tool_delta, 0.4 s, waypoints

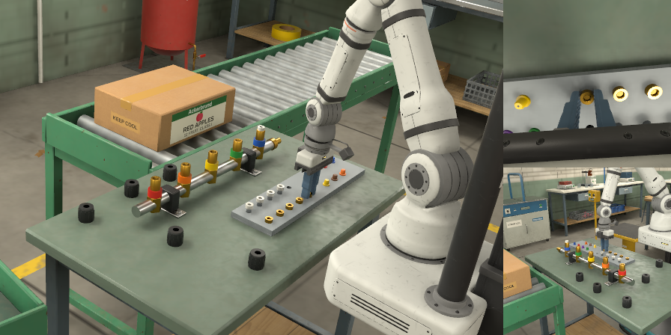R 250 836 1561, 0 100 0, -59 0 -81, 19. Base. Camera 866, 6 45 89, 99 -12 0

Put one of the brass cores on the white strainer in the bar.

R501500490500501500494 B500500500
